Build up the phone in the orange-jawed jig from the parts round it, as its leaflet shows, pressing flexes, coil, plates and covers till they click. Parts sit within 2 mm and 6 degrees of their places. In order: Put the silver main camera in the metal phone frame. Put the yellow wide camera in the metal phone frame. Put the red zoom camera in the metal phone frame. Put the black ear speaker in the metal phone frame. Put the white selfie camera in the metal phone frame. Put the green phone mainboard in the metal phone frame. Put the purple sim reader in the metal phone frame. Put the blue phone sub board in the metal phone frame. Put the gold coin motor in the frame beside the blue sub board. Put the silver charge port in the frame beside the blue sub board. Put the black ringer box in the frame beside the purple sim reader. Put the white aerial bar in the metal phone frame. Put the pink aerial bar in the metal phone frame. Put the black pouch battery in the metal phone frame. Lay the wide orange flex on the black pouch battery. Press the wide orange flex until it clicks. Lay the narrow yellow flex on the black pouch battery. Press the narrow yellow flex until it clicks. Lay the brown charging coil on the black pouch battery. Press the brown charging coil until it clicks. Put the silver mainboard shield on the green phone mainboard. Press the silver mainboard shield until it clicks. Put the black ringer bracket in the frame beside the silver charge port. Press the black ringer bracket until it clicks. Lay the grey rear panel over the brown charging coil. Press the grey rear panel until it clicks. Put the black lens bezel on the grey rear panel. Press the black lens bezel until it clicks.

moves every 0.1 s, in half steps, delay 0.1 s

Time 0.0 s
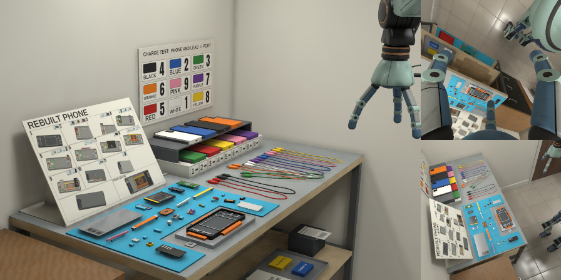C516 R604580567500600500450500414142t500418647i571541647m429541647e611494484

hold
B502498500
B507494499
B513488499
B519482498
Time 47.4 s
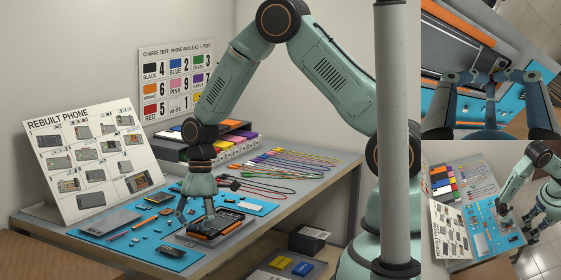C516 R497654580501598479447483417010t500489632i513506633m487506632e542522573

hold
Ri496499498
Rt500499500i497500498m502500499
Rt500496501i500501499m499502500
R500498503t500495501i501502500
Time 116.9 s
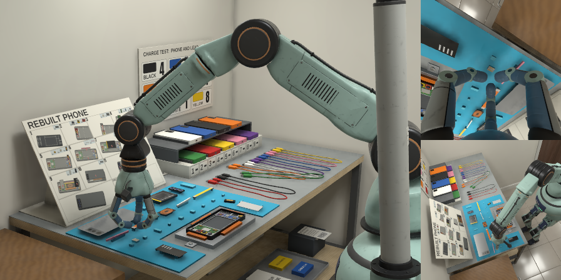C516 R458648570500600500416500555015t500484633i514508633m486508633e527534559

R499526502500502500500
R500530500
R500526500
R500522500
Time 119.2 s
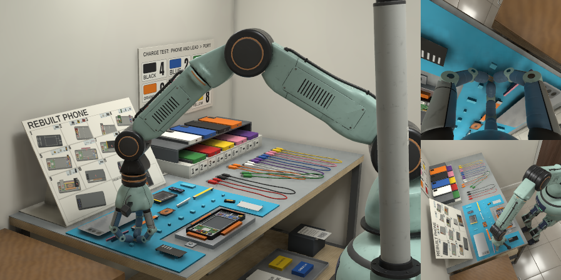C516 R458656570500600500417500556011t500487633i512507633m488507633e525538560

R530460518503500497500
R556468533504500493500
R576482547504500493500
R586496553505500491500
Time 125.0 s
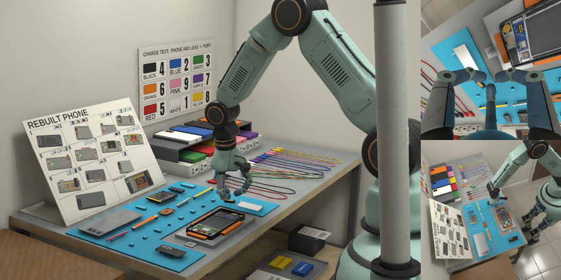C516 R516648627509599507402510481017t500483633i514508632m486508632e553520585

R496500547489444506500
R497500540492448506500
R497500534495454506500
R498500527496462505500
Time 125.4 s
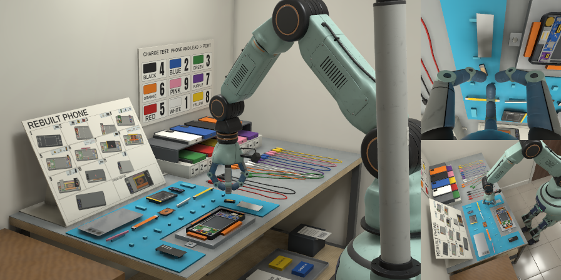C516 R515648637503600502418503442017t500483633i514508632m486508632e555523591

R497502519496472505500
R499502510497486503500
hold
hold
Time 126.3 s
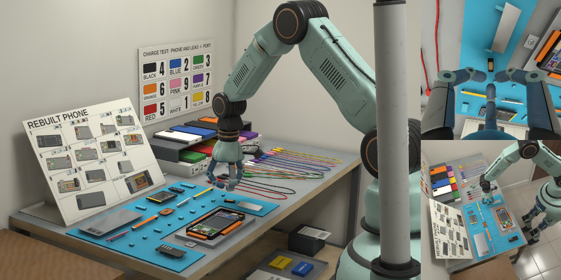C516 R514648640500600499429499430017t500483633i514508632m486508632e555525593

R500526500
R500530500
R500528500502500501500
R500522500
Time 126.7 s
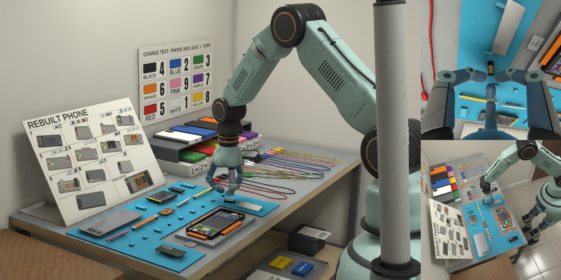C516 R514653640500600499429500430017t500483633i514508632m486508632e553528595

R500520500
R500516500
R500510500
hold
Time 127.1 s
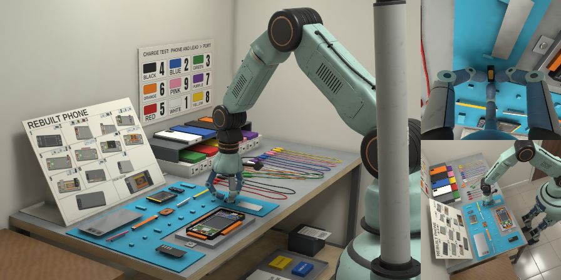C516 R514657640500600500429500430017t500483633i514508632m486508632e552530596

hold
Rt500505500i496497500m504498500
hold
Rt500505500i496497500m504498500
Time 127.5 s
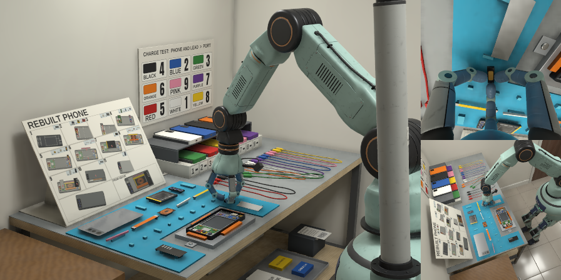C516 R514657640499600500429500430012t500486633i513508633m488507633e552530596

Rt500500499i500500499m504497500
Rt500502498i497497497m502498498
Ri496497497m502499498
Rt500503498
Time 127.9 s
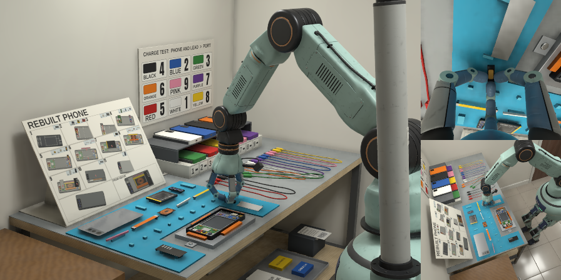C516 R514657640499600500429500430011t500486633i512508633m490506632e552530596

hold
hold
hold
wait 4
R498486499
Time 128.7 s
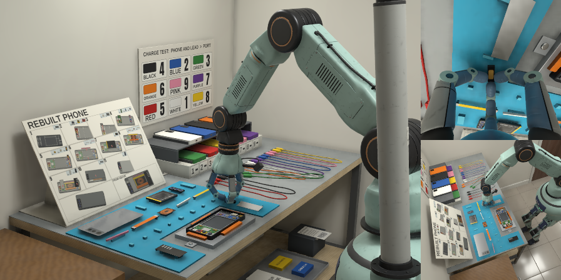C516 R514657640499600500429500430011t500486633i512508633m490506632e552530596

R498470496503504500500
R497460479507510501500i497496498
R494460458510514501500
R491474434513518500500
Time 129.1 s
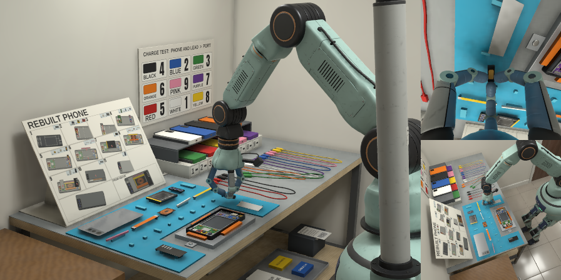C516 R514651637499600504425502433011t500486633i512508633m490506632e554523590

R490490417517520502500
R489500414516520503500i497496497m500501500
R489502421515520505500
R491506440512518505500t500502499m501499499
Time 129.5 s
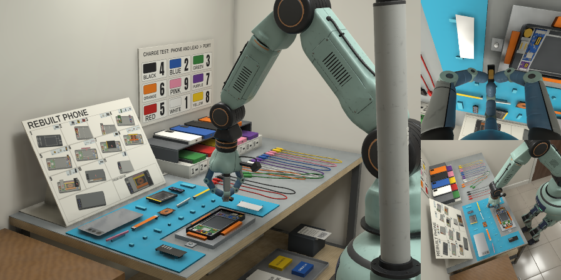C516 R512649620499599516416507446011t500486633i512508634m490506632e553516578

R494510461507514504500
R497508482
hold
R502500501500500500500
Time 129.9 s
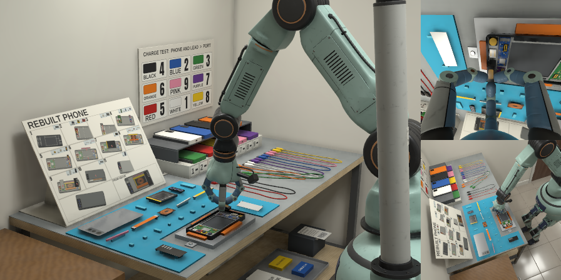C516 R510650613498598521412508453011t500485633i512508633m490506631e552515575

hold
R500500500
hold
hold
hold
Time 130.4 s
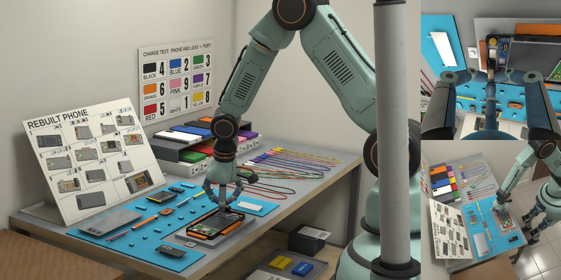C516 R511650613498598521412508453011t500485633i512507633m490506631e552515575

hold
R500508500501502498500
R500514500
R500516500
R500512500
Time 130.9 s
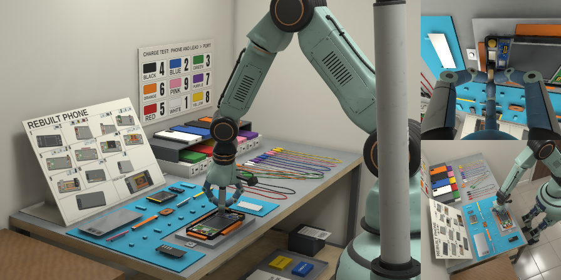C516 R511652613499598521412509453011t500485633i512507633m490506631e550517575

R500508500m501500500
R500506500
R498504499
R497502497
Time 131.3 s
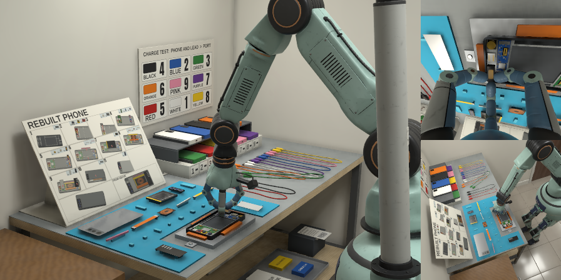C516 R511654613499598521412509453011t500485633i512508633m491506632e550518576

R500502497
R503502497
hold
hold
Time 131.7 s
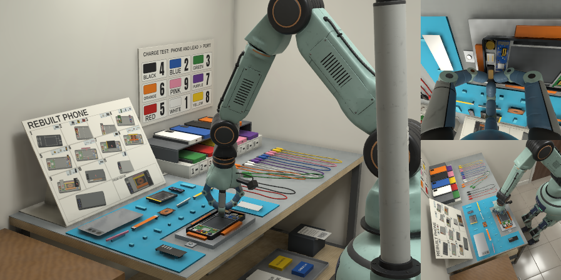C516 R511654612499598522412509453011t500485633i512507633m491506632e550517576

Rt500502499i498497498
Rt500501500i499499499
Rt500499500i501501500m499501500
R501498498t500497500i502501500m498501500
hold
R500498500t500499500m497501500
hold
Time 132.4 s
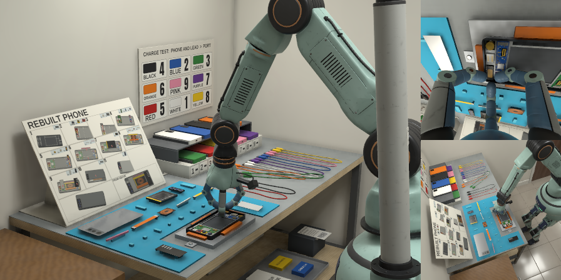C516 R511653612499598521412509453015t500483633i514508633m489507632e550517575

Rm498501501
Rt500501500
hold
Ri500500499m499500500
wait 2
R497482500499506502500
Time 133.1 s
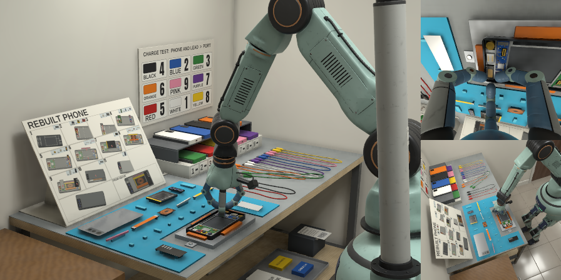C516 R511653612499598521412509453016t500484633i514508632m486508632e550517576

R493464505497512503500t500499500i501500500m499501500
R477466520493524505500
R459482536490538505500
R447494546489548506500
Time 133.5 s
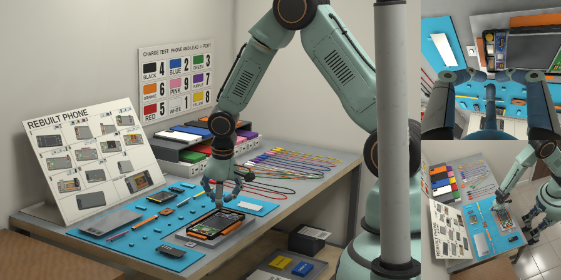C516 R507647615499598518406505466018t500483633i515508632m485508632e551517576

R441498550488556508500
R440500551488560508500
R440500551486560507500
R447500546488556505500
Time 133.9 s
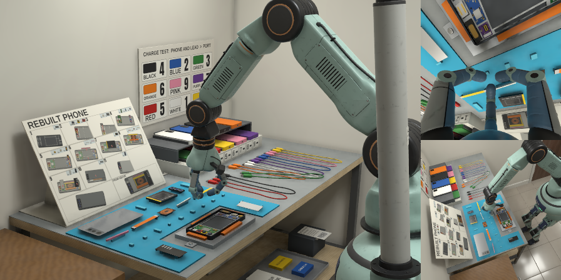C516 R494647626500600509400499509018t500483633i515508633m485509632e545526584

R455500540489552504500
R465500531492542503500
R473500522496530502500
R487500510497516500500
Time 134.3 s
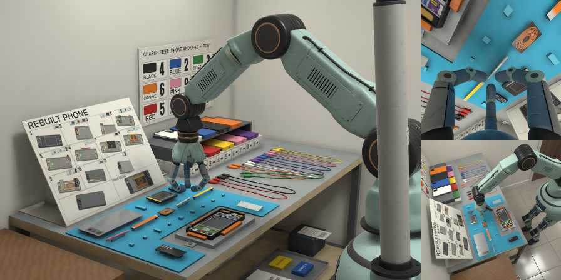C516 R485647633500600501410500544018t500483633i515508633m485509632e541535590

hold
hold
hold
hold
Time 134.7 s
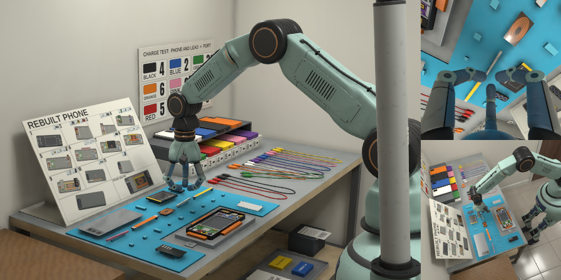C516 R484647634500600500412500548018t500483633i515508633m485509632e541536590

hold
hold
R499514502
R497528503
R500530503
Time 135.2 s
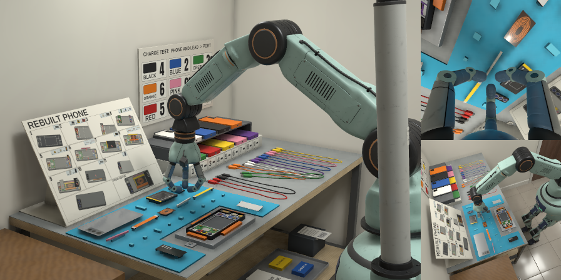C516 R483650634500600500412500548018t500483633i515508633m485509632e540537591

R500526503
R500524500
R500520500
R500514500
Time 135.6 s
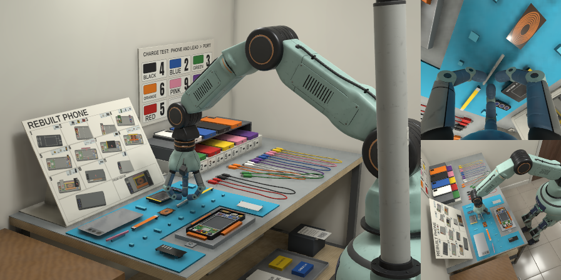C516 R483655635500600500412500548018t500483633i515508633m485509632e539540592

R500512500
hold
hold
Rt500506500i496498500m504497500
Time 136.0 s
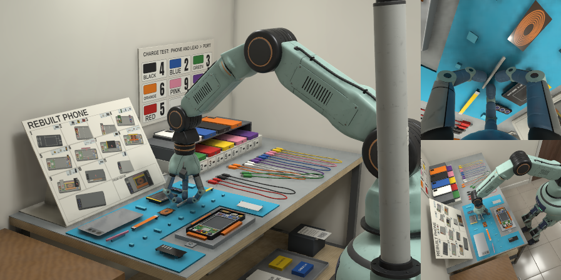C516 R483657635500600500412500548018t500483633i515508633m485509632e538541592

hold
Rt500505500i496498500m504497500
Rt500505500i496498500m505498500
Rt500503500i496497500m505498500
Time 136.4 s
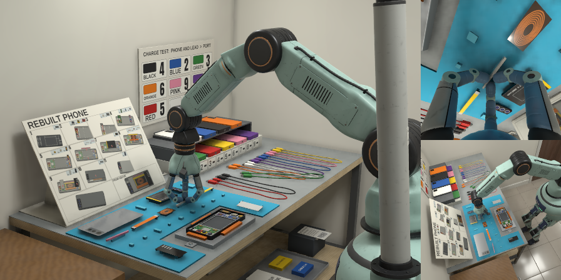C516 R483656635500600500412500548007t500489633i511506633m490506633e538541592

Rt500500499i496497500m505497500
Rt500499499i495497499m505496499
Ri495496499m500499499
Rt500504498i498498498m502498498
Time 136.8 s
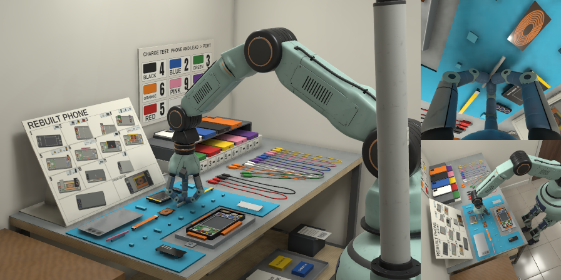C516 R483656635500600500412500548003t500488633i507504634m493504634e538541592

Rm502498497
hold
hold
hold
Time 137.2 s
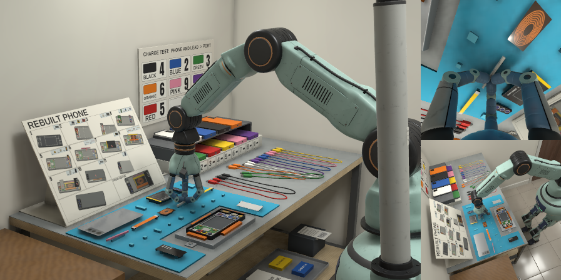C516 R483656635500600500412500548003t500489633i507505633m493505633e538541592

hold
hold
hold
hold
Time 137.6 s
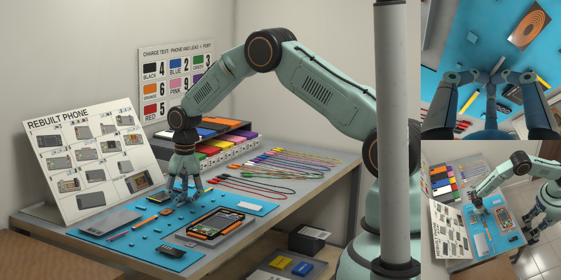C516 R483657635500600500412500548003t500489633i507505633m493505633e538541592

hold
R500484500
R503468497
R517462477501502498500
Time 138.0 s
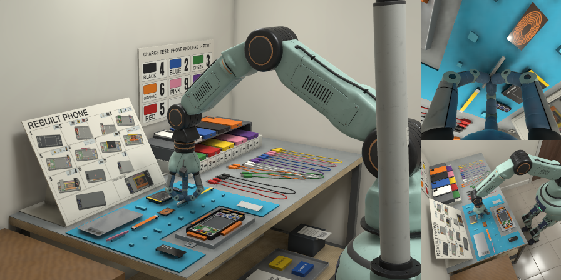C516 R484653634500600500412500548003t500489633i507505633m493505633e539539591

R532466456504504495500
R545480439504504493500
R554494428502504491500
R560500425502504491500
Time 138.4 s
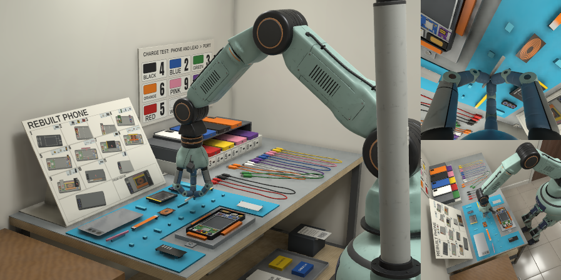C516 R493648622504600503414502550003t500489633i507505633m493505633e544527583

R558500423504506493500
R558500423505506491500
R558500423504504490500
R554500428502504491500
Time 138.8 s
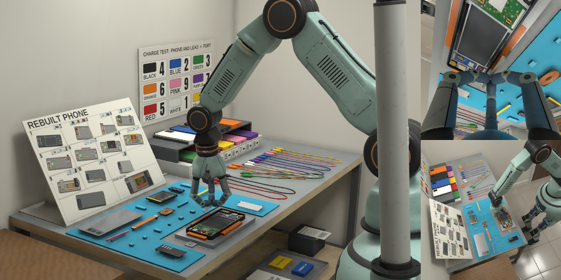C516 R507648605510599506416505553003t500489633i507505633m493505633e548518574

R549502437504504493500
R540506450502504494500
R526510467501504496500
R510508485
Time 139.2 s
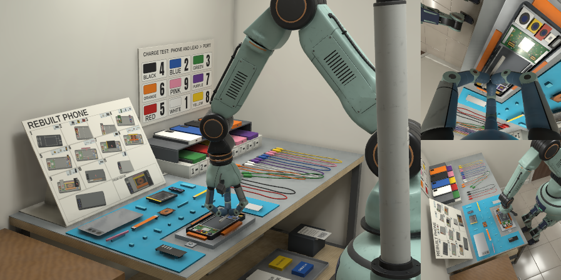C516 R516650594514599509418507556003t500489633i507505633m493505633e550514569

hold
R500500500498500499500
hold
hold
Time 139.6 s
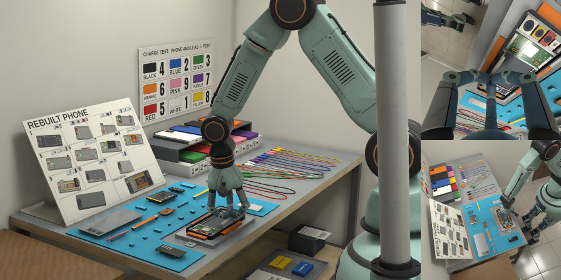C516 R516650594515599508418508556003t500489633i507505633m493505633e550515569

hold
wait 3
R500506500510498513500
R501512498517496523500
R504512495513496519500
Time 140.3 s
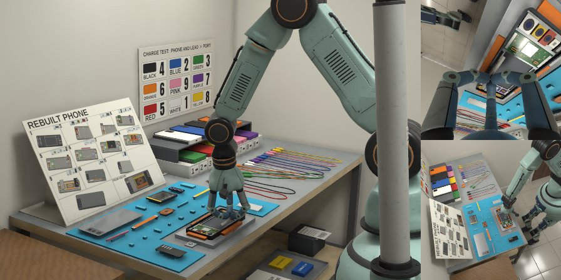C516 R516651594506599515417497555003t500489633i507505633m493505633e551513568

R503508497506498511500
R498504499505496504500
R498502499504494498500
R498502499503494497500
